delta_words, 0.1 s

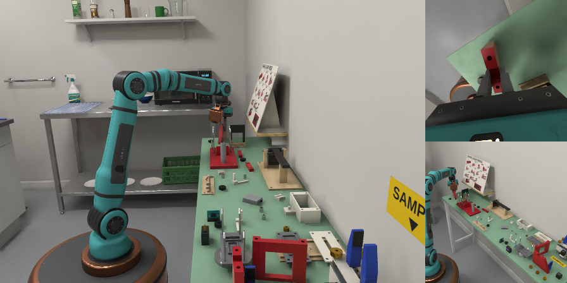R 44 420 1798, 0 100 0, 97 0 -26, 18. Camera 490, -1 26 96, 100 3 0

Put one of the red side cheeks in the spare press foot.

R up 4 tipaway 0 close 18
